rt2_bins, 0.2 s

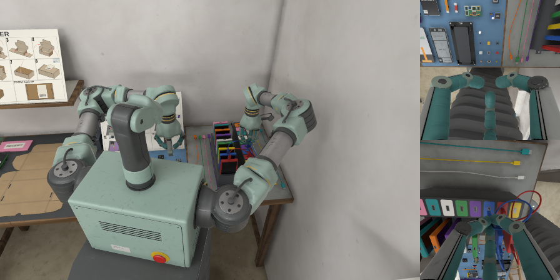R 583 -243 195, -3 -4 -100, -99 16 2, 0, tips 0 -5 148, 8 3 148, -7 4 148. L 380 54 269, 0 0 -100, 74 -67 0, 22, tips 0 19 133, 17 -10 132, -16 -9 132. Base. Camera -360 -235 1002, 74 13 -66, 19 -98 2

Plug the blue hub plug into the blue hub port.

0 129 128 122 127 141 124 255 128 128 128 128 128 128 128 128 128 128 128 128 128 128 128 215 128 128 128 128 128 128 128 128 128 128 128 128
